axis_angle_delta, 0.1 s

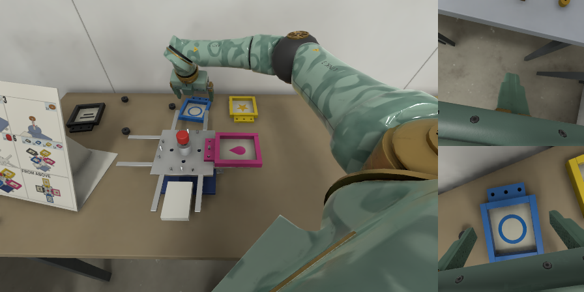R 651 -403 65, 25 -32 -92, -78 -62 0, 110. L 358 518 170, 30 30 -90, 71 -71 0, 0. Base. Head -43 49. Camera 148 -53 491, 48 -45 -76, -68 -73 0

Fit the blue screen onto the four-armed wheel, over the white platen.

right position: 0.7 -0.3 -0.6; rotation: -0.18 -0.20 -0.96 2.7
left position: 0.0 0.0 0.0; gripper: 0.0
base: 0.0 0.0 0.0
head: 0.1 0.0
